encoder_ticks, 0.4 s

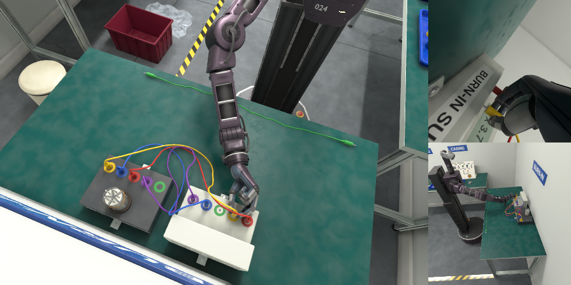R joints 74 27 -116 55 -73 -31 86, 738 -149 79, 97 -23 -10, 23 97 0, 7, tips 12 30 104, 19 50 105, 4 50 105, -8 36 47, -18 35 43. Torso joints 639. Base. Camera 876 -210 713, -44 -5 -90, -23 97 6
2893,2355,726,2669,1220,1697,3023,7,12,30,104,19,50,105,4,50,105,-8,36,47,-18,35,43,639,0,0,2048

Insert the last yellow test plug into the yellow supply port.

2889,2350,725,2660,1215,1698,3032,0,15,53,94,18,39,101,5,40,100,-9,36,47,-18,35,43,639,0,0,2048
